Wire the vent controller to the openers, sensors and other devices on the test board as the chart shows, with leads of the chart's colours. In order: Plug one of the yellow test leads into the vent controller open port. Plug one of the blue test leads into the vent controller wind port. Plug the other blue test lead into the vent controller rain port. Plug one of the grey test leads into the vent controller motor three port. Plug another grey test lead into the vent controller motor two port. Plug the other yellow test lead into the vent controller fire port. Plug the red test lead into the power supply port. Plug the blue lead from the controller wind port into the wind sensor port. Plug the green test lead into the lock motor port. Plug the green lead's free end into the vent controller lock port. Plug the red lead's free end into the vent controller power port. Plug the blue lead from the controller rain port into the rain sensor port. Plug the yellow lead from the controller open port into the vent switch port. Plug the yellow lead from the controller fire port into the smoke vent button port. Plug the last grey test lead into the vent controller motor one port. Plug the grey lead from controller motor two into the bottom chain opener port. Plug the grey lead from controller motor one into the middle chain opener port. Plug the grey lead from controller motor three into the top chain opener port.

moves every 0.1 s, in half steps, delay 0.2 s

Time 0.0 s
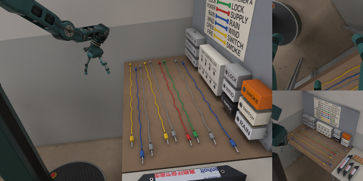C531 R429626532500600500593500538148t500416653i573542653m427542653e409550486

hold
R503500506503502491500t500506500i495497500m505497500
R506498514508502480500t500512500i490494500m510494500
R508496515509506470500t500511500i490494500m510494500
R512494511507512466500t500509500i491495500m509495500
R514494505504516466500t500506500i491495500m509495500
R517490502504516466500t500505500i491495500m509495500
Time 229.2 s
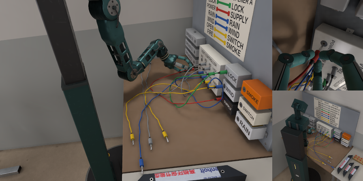C531 R569632519589535471527408471013t500484653i510506651m486508653e479611483

R520500502
R511500500500498500500
hold
hold
hold
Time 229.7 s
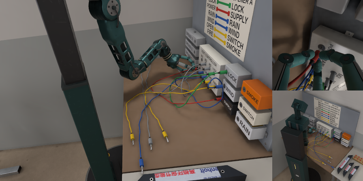C531 R573632519589535472527408471013t500484653i510506651m486508653e481611485

Rt500503499m503498498
Rt500501500m501499500
Rt500499500m499500500
Rt500499500i501501500m499501500
Rt500498500i502501500m498501500
Rt500498500i503502500m498501500
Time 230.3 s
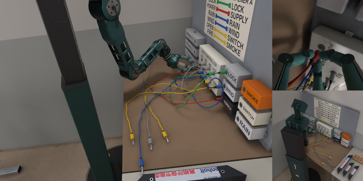C531 R573632519589535472527408471014t500483653i511506651m485508653e481611484

Rt500497500m498501500
hold
Rm499501500
Ri502501501
Ri503502502
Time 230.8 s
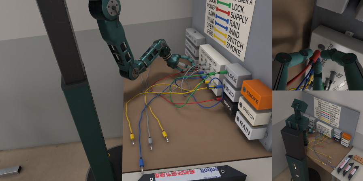C531 R573632519589535472527408471021t500479653i514508651m483510653e481611484

R498506496500492492500
R497510492501484482500i502501501
R494512489502480477500
R494510489501480479500i501501500
R496506493500486486500
hold
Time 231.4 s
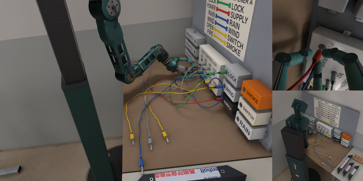C531 R572634518595524482519406473024t500479653i517510652m483510653e476612478

hold
hold
R499502501
R499502501t500504500i498499500m503498500
Rt500506500i496498500m505497500
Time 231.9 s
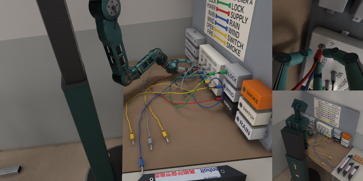C531 R572634518597520486516405474024t500479653i517510652m483510653e472613475

Rt500506499
Rt500506499i496498500m505497499
Rt500506500i496497500m505497500
R500500500t500501500i499499499m502499499
Rt500508495i489494493m512493493
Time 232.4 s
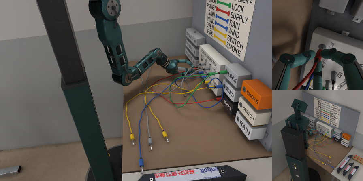C531 R572635518597520486516405474013t500486653i514508653m487507653e472613475

Rt500515490i479488486m521488485
Rt500520487i474485481m526485480
Ri475486483m525486482
R501498499t500519489
R508498497t500518489
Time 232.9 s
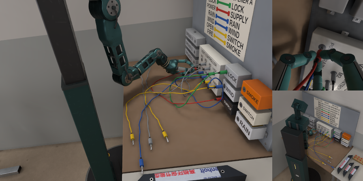C531 R572635518597520486516405474009t500488651i512507651m489506652e472613475

R515498498
R520498499
R525498499
R527500500
R527500500
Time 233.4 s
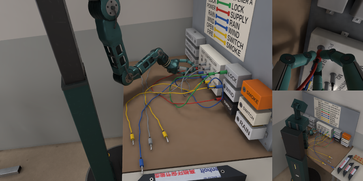C531 R574634518597520486516405474009t500488651i512507651m489506652e474613476

R533498500
R535500500
R528500502
R517498499
R510498501
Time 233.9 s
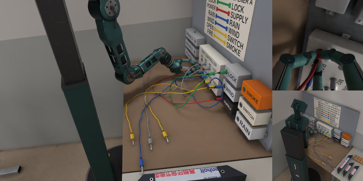C531 R578634518597520486516405474009t500488651i512507651m489506651e476612478

R503500500
R501500499
hold
hold
Rt500510495i487492493m513492492
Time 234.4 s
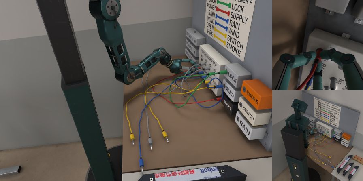C531 R578634518597520486516405474009t500488651i512507651m489506652e476613477

Rt500501500i499500500m501500500
Rt500499500i501500500m499500500
Rt500499500i501501500m499501500
Rt500498499i501501499m499501499
Rt500498499i502501499m498501499
Rt500494500i505503500m494503500
Rt500494501i506503501
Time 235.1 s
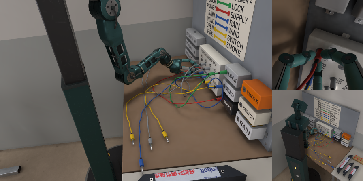C531 R578634518597520486516405474014t500486651i514508651m487507652e476613477

Ri503502501
Rt500498501
R497498503i500500501
R493496504
R485492508
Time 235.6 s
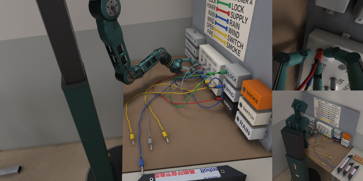C531 R578634518597520486516405474026t500479652i519511652m482511652e476612477

R475484512
R470470521503498497500
R467456527510492493500
R466440528514490488500
R463426525518488487500
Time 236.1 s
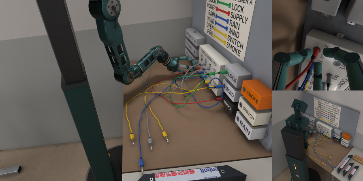C531 R573631521597519487515405473027t500479652i519511653m482511652e474613477

R472418504522492485500
R486418465524502486500
R502422431524512489500
R511434415522516491500
R517446406518520492500
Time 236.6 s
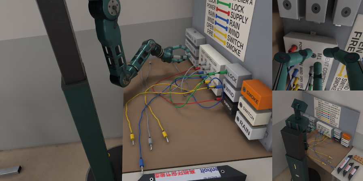C531 R566612522599510495507409458027t500479652i519511653m482511652e469613472

R518454402517522494500
R518462399514524494500
R516468398511526494500
R515472396511526494500
R512476393510526495500
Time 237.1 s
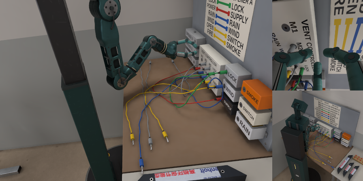C531 R570597498598506479493418444027t500479652i519511653m482511652e465614468

R509478394510528495500
R506480394508528497500
R503484391508528497500
R501488391508528497500
R498490391507528496500
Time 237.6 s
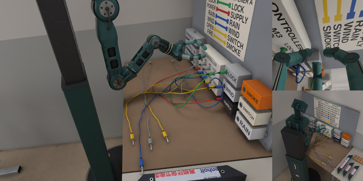C531 R572591469590505458476424440027t500479652i519511653m482511652e465614468

R493490393506528497500
R489494391507526498500
R486496392507526498500
R482500393508526500500
R478504395508526500500
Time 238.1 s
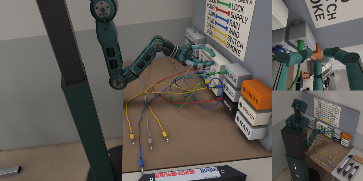C531 R571588440578507438460429442027t500479652i519511653m482511652e468614469

R474508393508524500500
R470512395510524498500
R463518399511522500500
R456524404513522501500
R447530410516520501500
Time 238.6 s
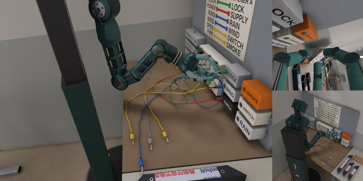C531 R565590412563512423448433447027t500479652i519511653m482511652e472613466

R439536419518518501500
R430546432518518501500
R420552448520518502500
R414556463521516501500
R411558478521516501500
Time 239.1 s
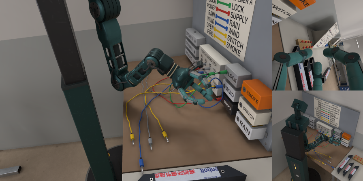C531 R550599389549524416439441447027t500479652i519511653m482511652e471613464

R409558486521518501500
R406556492520520499500
R406554495520524499500
R405552496520526499500
R407550498518526501500
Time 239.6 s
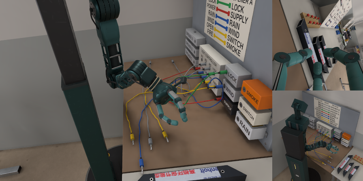C531 R526614383536540416431451447027t500479652i519511653m482511652e464613473

R408552499517526502500
R415552497514526502500
R425546498513526504500
R436536498510522504500
R448528498509518503500
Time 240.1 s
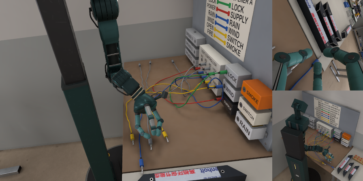C531 R501628382517553417420459456027t500479652i519511653m482511652e463612483

R463518498504512501500
hold
R497502500501502501500
hold
hold
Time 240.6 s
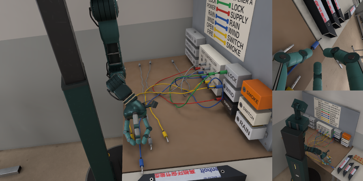C531 R489635382506558419416460465027t500479652i519511653m482511652e464612485

R502516474t500502499i497498499m502499499
R503532450t500505498i493496497m506497498
R504538443500498500500t500501500i498499499m501499500
R504532452t500503499i496498498m504498498
R502526469t500498502i503502502m497502502
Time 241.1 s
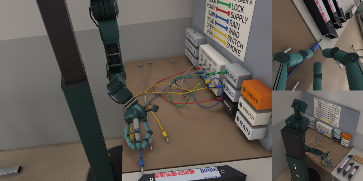C531 R490638377505559419416459465022t500481651i517510652m483510651e465613481

R501522484t500498501
R500516494m497502502
R501510499
hold
R500504500
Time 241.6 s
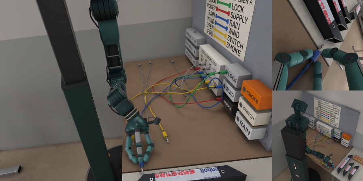C531 R490645369506559419416459464024t500480652i517510652m482510653e465613474

Rt500502501i497498500m503498500
Rt500504501i495497500m504497500
Rt500504500
hold
Rt500503498i496498497m505497497
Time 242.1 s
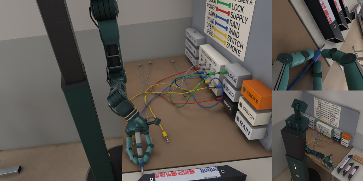C531 R490646369506559419416460464017t500484653i515508653m485509653e465613474

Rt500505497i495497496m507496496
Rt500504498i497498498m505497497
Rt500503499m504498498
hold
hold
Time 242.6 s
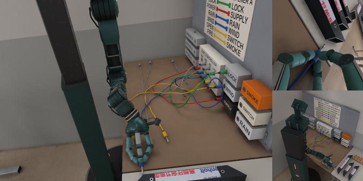C531 R490646369506559419416460464012t500485652i509505650m486508652e465613474

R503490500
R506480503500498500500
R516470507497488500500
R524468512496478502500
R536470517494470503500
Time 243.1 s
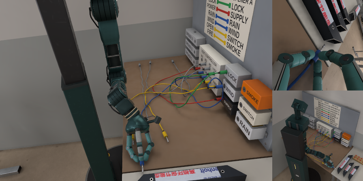C531 R491643370507559420416459463012t500484652i509505650m486508652e465613474

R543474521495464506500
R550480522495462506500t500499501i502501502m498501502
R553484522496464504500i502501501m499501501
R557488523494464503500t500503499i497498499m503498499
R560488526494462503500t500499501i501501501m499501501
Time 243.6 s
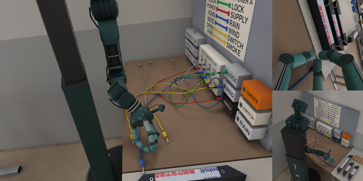C531 R502636375528556422432454443009t500487652i510506651m489507651e465613473

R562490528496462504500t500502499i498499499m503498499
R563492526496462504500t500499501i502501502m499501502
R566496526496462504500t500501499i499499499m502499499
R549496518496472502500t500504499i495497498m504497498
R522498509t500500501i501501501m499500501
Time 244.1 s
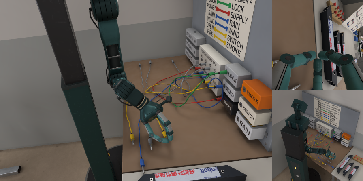C531 R519634382551554433456449426008t500487652i510506652m490506652e466614469

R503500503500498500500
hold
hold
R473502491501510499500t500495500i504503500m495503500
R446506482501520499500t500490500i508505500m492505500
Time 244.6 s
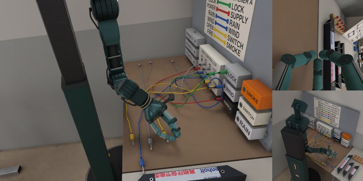C531 R524633384556553437463448423008t500488652i511506652m489506653e466614467

R431508483501528496500
R433508490501530493500t500495500
R441506499501532493500
R451504509500530492500
R455504516500530492500
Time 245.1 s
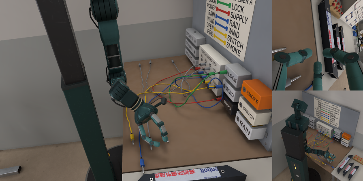C531 R510635380545552427446451432026t500478652i519511652m482511653e465613472

R454502517500528492500
R447502513501530493500
R441502505501530493500
R443504496500524497500
R454504490500518500500
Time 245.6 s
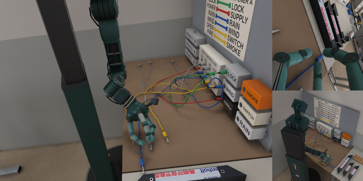C531 R496636383527550418427456448027t500478652i519511652m481511653e465612485

R474502492500510500500
hold
hold
hold
R508512471t500501500i499500500
R512526446
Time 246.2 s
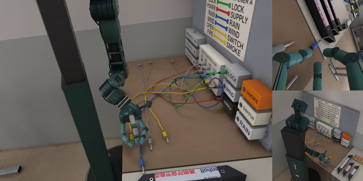C531 R488636382519550416421457456027t500478652i519511652m481511653e467611488

R513532439500498500500
R512530451
R507526469
R504522484
R501516496
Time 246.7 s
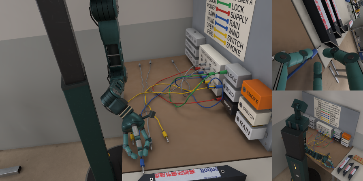C531 R491642371520550416421457456026t500479652i518511652m481511653e466613478

R501512499
hold
hold
Rt500502500i498499500m502499500
Rt500505500i496498500m504498500
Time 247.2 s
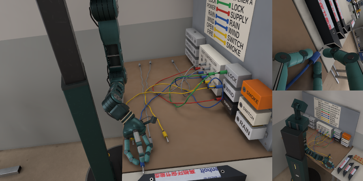C531 R491645369520550415421456456025t500479652i518511652m482510652e466613476

Ri496498500
Rt500505500i496498500m504498500
Rt500499500i496497500m499500500
Rt500503498i497498498m504498498
Rt500505497i495497496m507496496
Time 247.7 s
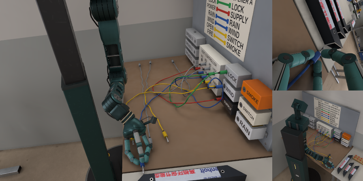C531 R491646369520550416421456456017t500484653i515508652m485509653e466613476

Rt500504498i498499498m504497498
Rt500504499i499499499m505497498
Rm504498498
Rm505497498
Rt500504498i499499500
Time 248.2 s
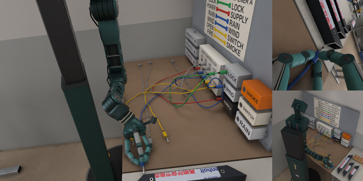C531 R491646369520550416421457456012t500484652i510506650m486508652e466613476

Rt500505498m506496497
R501494501i498499500
R503486503
R510476504497494503500t500503499i501501501m504497498
R520470511493482504500t500502499i502501501
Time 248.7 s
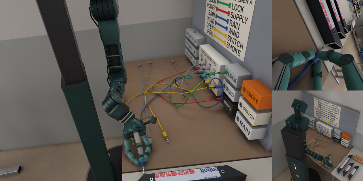C531 R491646369520550416421457456011t500485652i509505650m486508652e466613476

R532468516492474506500
R540472518490468507500m504498498
R549476521489466509500
R553482522489464509500
R556486525490464507500
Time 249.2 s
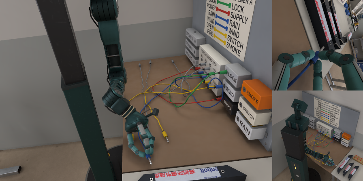C531 R498638372532547417432451446012t500484652i510506651m486508652e466613476

R559488525490466507500
R560488526489466509500
R563490526489464509500
R565494527489464509500
R566496529490464507500
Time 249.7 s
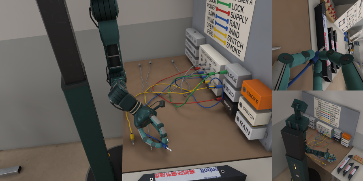C531 R513635379553542426455440434012t500484652i510506651m486508652e465613474

R566496529490466507500
R567496527490464510500
R570498527490464510500
R570498527489464509500
R570498527490466507500
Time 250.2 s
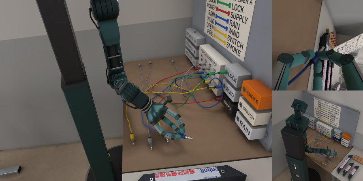C531 R531633387570541442482431430012t500484652i510506651m486508652e466614468

R570500527490466507500
R572500526489464509500
R570500524489464509500
R570500524490464510500
R570502524490466510500
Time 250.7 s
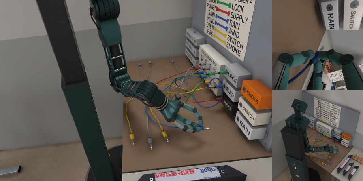C531 R550633394582542462509424436012t500484652i510506651m486508652e471613459

R567502522490468507500
R563500518492472506500
R551500512495480506500
R539500509497490503500
R524500506
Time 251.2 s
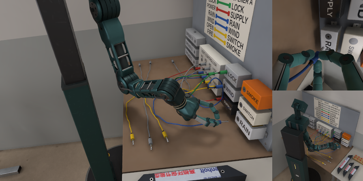C531 R568634401587546483532420449012t500484652i510506651m486508652e482610450

R511498502
hold
hold
R501500499
R506502500500500503500
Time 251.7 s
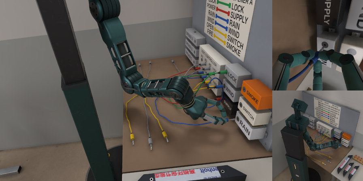C531 R574634402587547487536420451012t500484652i510506651m486508652e486609448

R511500500500500506500
R516500501
R518500501
R520500502
R518498501
